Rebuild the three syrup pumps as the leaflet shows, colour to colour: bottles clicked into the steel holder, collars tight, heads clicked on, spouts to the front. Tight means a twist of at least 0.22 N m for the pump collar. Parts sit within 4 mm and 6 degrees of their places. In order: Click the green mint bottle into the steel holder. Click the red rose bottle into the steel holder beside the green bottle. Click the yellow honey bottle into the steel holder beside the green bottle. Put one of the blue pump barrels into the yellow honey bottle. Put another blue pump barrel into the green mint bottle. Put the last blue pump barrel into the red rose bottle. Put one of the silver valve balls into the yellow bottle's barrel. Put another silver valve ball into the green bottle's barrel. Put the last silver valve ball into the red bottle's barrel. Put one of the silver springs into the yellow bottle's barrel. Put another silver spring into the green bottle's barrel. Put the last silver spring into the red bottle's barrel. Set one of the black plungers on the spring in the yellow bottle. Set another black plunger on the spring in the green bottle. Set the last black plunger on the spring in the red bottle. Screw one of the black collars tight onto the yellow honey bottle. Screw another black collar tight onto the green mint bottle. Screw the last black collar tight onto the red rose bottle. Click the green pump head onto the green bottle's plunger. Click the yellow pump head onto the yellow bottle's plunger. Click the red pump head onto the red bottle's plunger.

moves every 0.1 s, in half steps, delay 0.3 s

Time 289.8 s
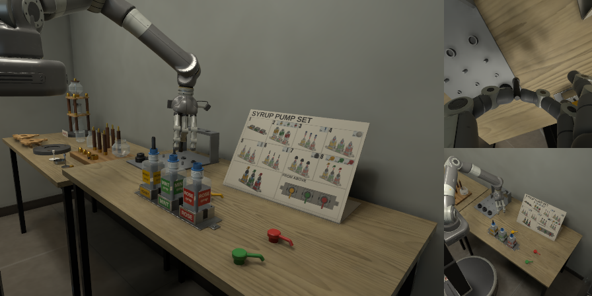C514 R466556528491599496524498403006t500482657i530594676m500512660r470594677e393429523

R510470398498504506500e529472478
R510470398498502508500
R508470398498502508500
R510470398496504506500
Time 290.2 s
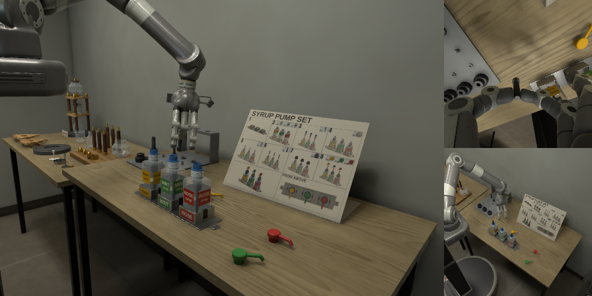C514 R468549506487599494522498403006t500482657i530594676m500512660r470594677e400420518

R510470400496504506500
R508470400498502508500
R508472398498502508500
R510474400498502506500
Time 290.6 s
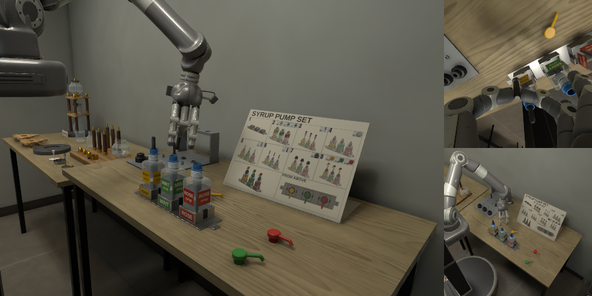C514 R470543483482598493520497402006t500482657i530594676m500512660r470594677e409413511

R507480412496502506500e539494476
R504494438498502506500e533506488
R504510466498502504500e524512495
R503510486
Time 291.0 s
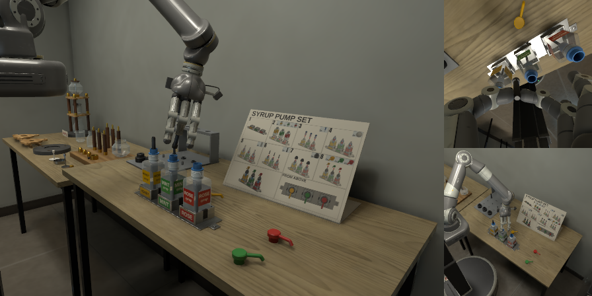C514 R471537462477597492519497402006t500482657i530594676m500512660r470594677e418409503

hold
hold
hold
hold
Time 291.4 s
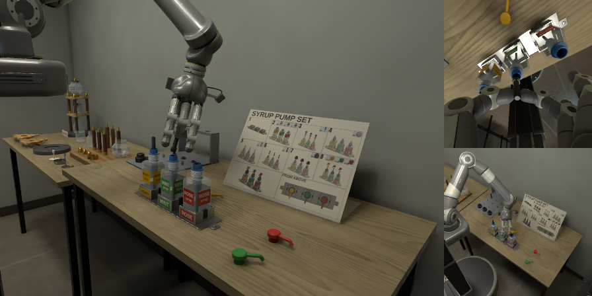C514 R472538457475597492518496402006t500482657i530594676m500512660r470594677e422411502

R500506502498500498500
R500510502
R500510502
R500510500
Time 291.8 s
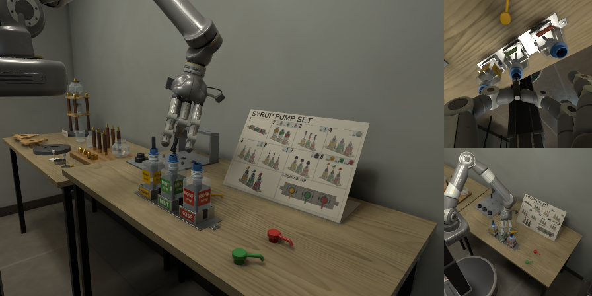C514 R472539457476597491518496402006t500482657i530594676m500512660r470594677e422411503

R500510500
R500506500
R502504500
R502504500500500496500
